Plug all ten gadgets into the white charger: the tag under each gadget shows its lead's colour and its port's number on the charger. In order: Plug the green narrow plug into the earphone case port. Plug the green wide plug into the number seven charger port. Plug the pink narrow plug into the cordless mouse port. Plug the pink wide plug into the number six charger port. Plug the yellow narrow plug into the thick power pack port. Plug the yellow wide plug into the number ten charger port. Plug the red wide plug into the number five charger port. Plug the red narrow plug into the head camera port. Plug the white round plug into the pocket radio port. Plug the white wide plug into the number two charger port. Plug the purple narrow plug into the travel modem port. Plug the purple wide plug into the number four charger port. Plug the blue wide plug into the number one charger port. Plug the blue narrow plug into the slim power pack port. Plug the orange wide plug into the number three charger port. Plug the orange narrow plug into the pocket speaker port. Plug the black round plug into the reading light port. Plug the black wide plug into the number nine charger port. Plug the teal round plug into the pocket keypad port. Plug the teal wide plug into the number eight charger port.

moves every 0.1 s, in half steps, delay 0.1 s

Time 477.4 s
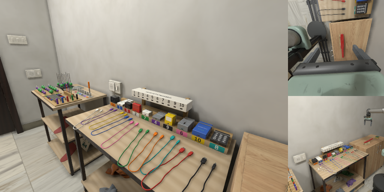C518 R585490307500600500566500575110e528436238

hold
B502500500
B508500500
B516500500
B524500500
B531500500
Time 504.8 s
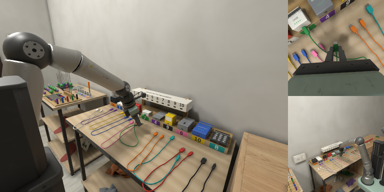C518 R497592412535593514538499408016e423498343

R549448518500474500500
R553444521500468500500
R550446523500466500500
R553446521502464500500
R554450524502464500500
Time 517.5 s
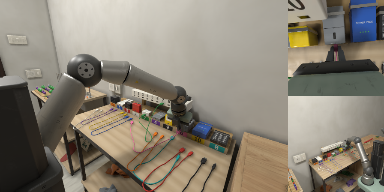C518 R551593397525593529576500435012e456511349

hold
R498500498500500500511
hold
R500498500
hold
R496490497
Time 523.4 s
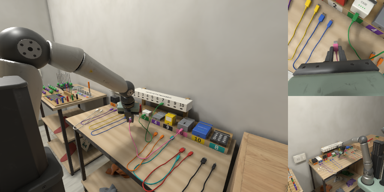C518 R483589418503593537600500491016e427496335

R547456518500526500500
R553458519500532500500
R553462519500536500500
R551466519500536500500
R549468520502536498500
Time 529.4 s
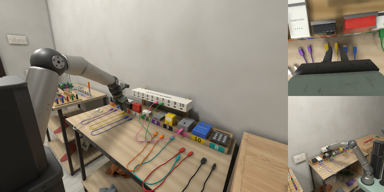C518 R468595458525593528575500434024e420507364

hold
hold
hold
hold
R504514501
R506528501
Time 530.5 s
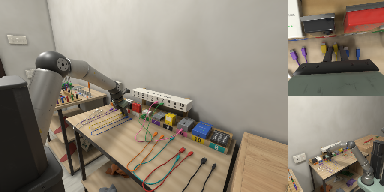C518 R469602458525593528575500434024e420509367

R500502500498500500476
hold
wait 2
R500500498
R495484493
R490466488
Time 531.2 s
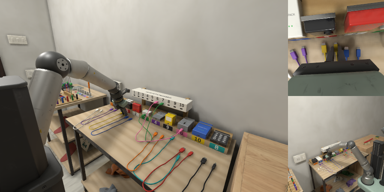C518 R469602458525593528575499434012e420509366

R485460485
R485466483
R490480488
hold
hold
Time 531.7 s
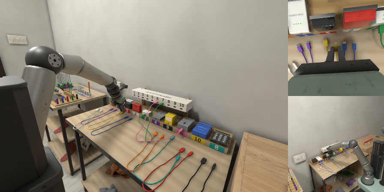C518 R466593454525593528575500434012e418505361

hold
hold
R511492486
R523484470
R537474450
R548468438
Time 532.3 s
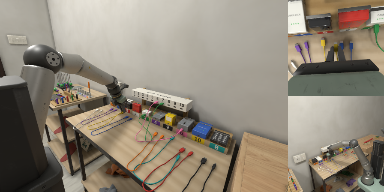C518 R470591450525593528575500434012e419503356

R556462428
R561462423500498502500
R567464424
R571470425500500500500
R572474427
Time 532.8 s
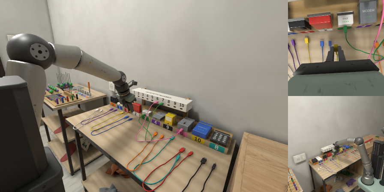C518 R486581429524593528576500435012e423498341

R577478426
R579486426
R578492428
R582498431
R583504434
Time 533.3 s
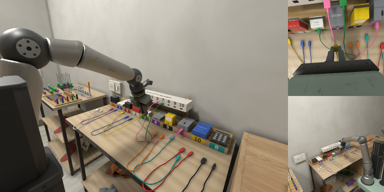C518 R508577409524593528576500435012e428497336

R583510435e536508501
R583514435
R584520438
R586524440
R589528443
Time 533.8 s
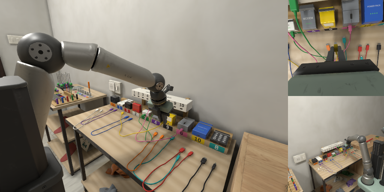C518 R531581391524593528576500435012e440500339

R589528447500498500500
R589532453
R588534459
R576536479
R562534498
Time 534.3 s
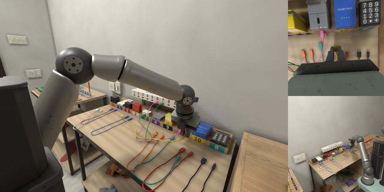C518 R556590378523593528576501435012e459510343

R540522514
R525508519
R511500515
R503502505
hold
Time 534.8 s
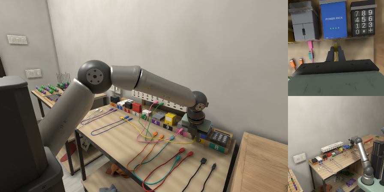C518 R564594381524593528576500435012e465515346

hold
hold
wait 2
R505496503
R509494506
R511496508
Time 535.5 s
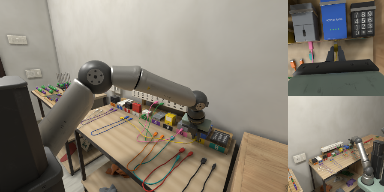C518 R565593382524593528576500435012e466515346

R511498508
R509500508
R507500507
R508500512502500498500
R511500515505500497500
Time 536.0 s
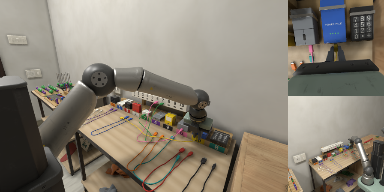C518 R567593383523593528576501435012e467517347

R513498517505500495500
R511498515506500493500
R511498515503500495500
R511498515502500498500
R508498510502500498500
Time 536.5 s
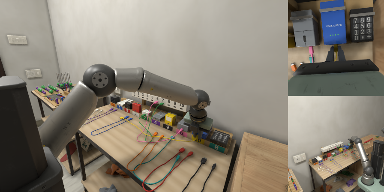C518 R567593384523593529576501435012e468518347

R503500505
R500500502
R498500500500500498500
hold
hold
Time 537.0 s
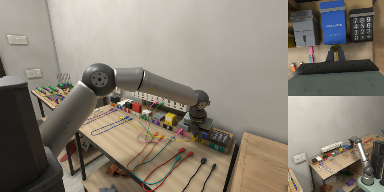C518 R567593384524593529576500435012e467517347

R498498500500500502511
hold
hold
hold
R497492495
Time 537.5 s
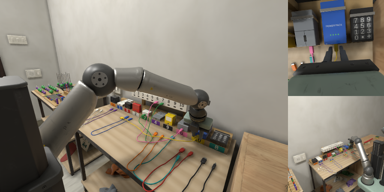C518 R567593384524593529576501435023e467517347

R490474488
R473462484500494500506
R446460485500484500500
R423464498500474500500
R408472522500468500500
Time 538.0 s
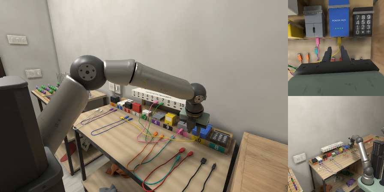C518 R556584381521593532583501444029e458509342

R404482537500466500500
R406486542500464500500
R409490543500462500500
R415492544500462500500
R419492545500462502500
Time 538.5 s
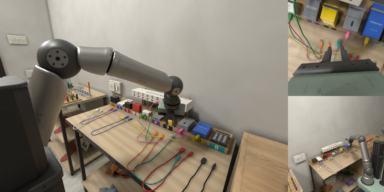C518 R530580392509592537597500476029e444501337

R423494545500462502500
R425496548500462500500
R427498546500464500500
R429500547500464500500
R429504549500462500500
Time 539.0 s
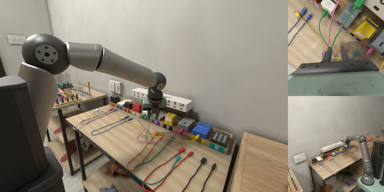C518 R509579405496593538599500512029e438499336

R430506551500462500500
R432508553500462500500
R429510557500462502500
R429512559500462502500
R428512563500462500500
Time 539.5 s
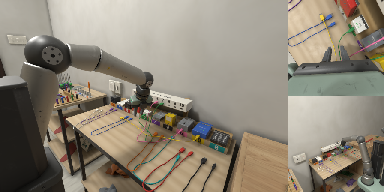C518 R489581421482593533588500547029e437500341

R427514567500464500500
R428520571502464500500
R429522575502466500500e514520542
R437530569500470500500
R453540551500478500500
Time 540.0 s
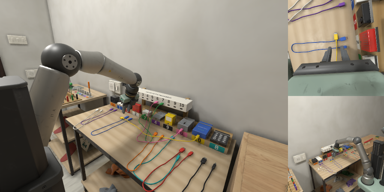C518 R470587440472593525568500573029e440505352

R466542534500486500500
R484536517
R493524505
R498510500502500500500
R500500500
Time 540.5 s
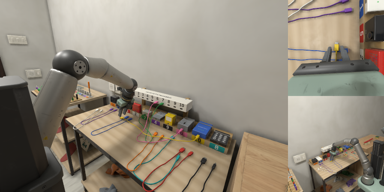C518 R465595445471593524563500578029e441508357

hold
hold
hold
R502484498
R505468495498500498500
R521466480493504493500
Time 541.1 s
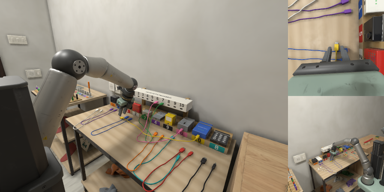C518 R466592444471593524563499578029e440507356

R534474466486506487500
R541482461483510482500
R539492461480512479481
R539498461478512477500
R541500461478510477471
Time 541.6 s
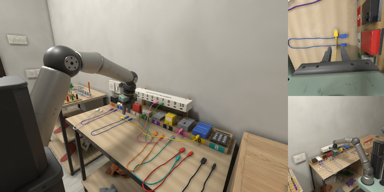C518 R476588434489599510570500571029e436505354

R541504461481508482500
R538510463486506487500
R526514473493504493500
R511516486
R505510495
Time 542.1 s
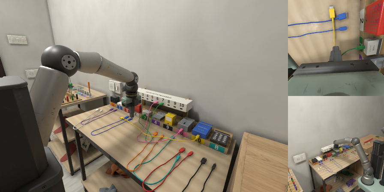C518 R484590426500600500574500568000e435505354

hold
hold
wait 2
R491526502500500500514
R483550503
R485554503
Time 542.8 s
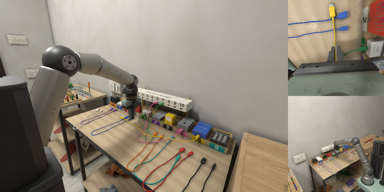C518 R482596426500600500574500568014e436506356

R494544501
R498526500500498500500
hold
hold
R500500500500500500486
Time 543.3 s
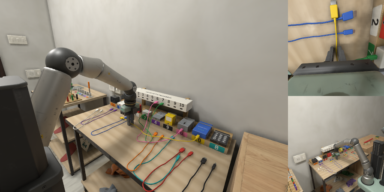C518 R482602426500600500573500568014e436506357

hold
hold
hold
R500500498
R507498487500504500500
R514494470500508500500
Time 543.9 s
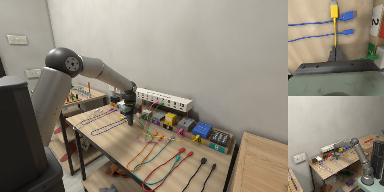C518 R482602425500600500574500568002e436506357

R520496453500518500500
R522500443500528500500
R520500441500534500500
R520500441500536500500
R518500441500534500500
